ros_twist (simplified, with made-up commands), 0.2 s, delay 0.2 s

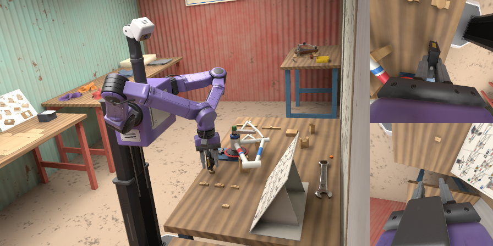R 472 -280 281, 0 0 -100, 90 43 0, 39. L 317 121 109, 0 0 -100, -100 -1 0, 21. Base. Camera 932 -1422 933, -40 84 -35, 91 38 -13

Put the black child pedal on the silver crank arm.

right_twist: {linear: {x: 0.000, y: 0.000, z: 0.000}, angular: {x: 0.00, y: 0.00, z: 0.00}}
right_gripper: {position: 0.039}
left_twist: {linear: {x: 0.078, y: 0.067, z: 0.087}, angular: {x: 0.00, y: -0.01, z: 1.09}}
left_gripper: {position: 0.000}
cmd_vel: {linear: {x: 0.000, y: 0.000}, angular: {z: 0.00}}
